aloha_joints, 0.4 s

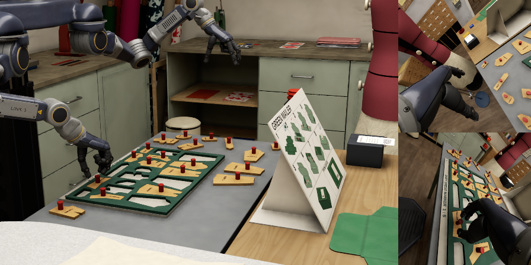R joints 79 77 -127 131 58 -34 -2, 285 -124 55, 0 4 -100, 46 89 3, 29, tips 15 25 124, 24 69 126, 6 69 125, -10 41 65, -22 39 59. L joints 80 75 -47 84 72 -93 -8, 458 502 289, 0 0 -100, -100 0 0, 96, tips 15 12 123, 23 -106 124, 6 -106 125, -10 -40 66, -21 -39 60. Torso joints 550. Base. Camera 1099 -1389 612, -35 89 -29, 93 36 -1
[1.395, 1.317, -0.824, 1.473, 1.258, -1.614, -0.132, 1.00, 0.015, 0.012, 0.123, 0.023, -0.106, 0.124, 0.006, -0.106, 0.125, -0.010, -0.040, 0.066, -0.021, -0.039, 0.060, 1.373, 1.353, -2.209, 2.284, 1.008, -0.590, -0.042, 0.30, 0.015, 0.025, 0.124, 0.024, 0.069, 0.126, 0.006, 0.069, 0.125, -0.010, 0.041, 0.065, -0.022, 0.039, 0.059, 0.550, 0.000, 0.000, 0.000]

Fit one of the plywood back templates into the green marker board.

[1.395, 1.320, -0.822, 1.473, 1.260, -1.617, -0.131, 1.00, 0.015, 0.012, 0.123, 0.023, -0.106, 0.124, 0.006, -0.106, 0.125, -0.010, -0.040, 0.066, -0.021, -0.040, 0.061, 1.354, 1.525, -2.121, 2.174, 1.755, -0.629, -0.899, 0.31, 0.015, 0.025, 0.124, 0.024, 0.069, 0.126, 0.006, 0.069, 0.125, -0.010, 0.040, 0.066, -0.021, 0.039, 0.059, 0.548, 0.000, 0.000, 0.000]
